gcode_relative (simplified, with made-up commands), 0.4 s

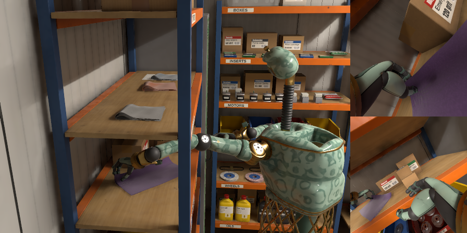R 315 176 1234, -18 96 -21, 98 18 0, 44, tips 12 11 104, 18 68 105, 3 68 105. L 360 656 1204, 28 30 -91, -91 -22 -36, 15, tips 13 -26 104, 18 -53 105, 3 -54 105. Camera -743 1250 1856, 74 -59 -31, -62 -78 -1

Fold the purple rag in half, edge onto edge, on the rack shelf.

T1 G91 G1 X0.2 Y0.2 Z-0.1 A0.0 B0.0 C0.0 S44.8
T2 G91 G1 X2.4 Y-1.3 Z19.2 A2.3 B-5.8 C0.4 S30.1
T2 M100 (thumb) -0.1 5.3 -0.2
T2 M100 (index) -0.1 -6.7 0.1
T2 M100 (middle) -0.4 -6.7 -0.4
